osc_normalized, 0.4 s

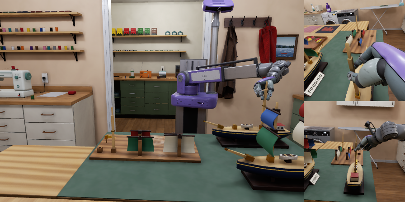R 619 461 226, 69 14 -71, 23 -97 3, 0, tips 16 43 122, 16 65 122, 7 34 71, -8 29 64, -17 31 56. Base. Camera 1688 287 406, -92 -33 -20, -34 94 0

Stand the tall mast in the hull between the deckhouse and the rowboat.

[0.000, 0.000, 0.000, 0.000, 0.000, 0.000, 0.92, -0.007, -0.068, 0.002, -0.006, 0.062, 0.007, 0.000, 0.001, 0.032, -0.001, 0.004, 0.034, 0.005, 0.000, 0.011, 0.000, 0.000, 0.000]
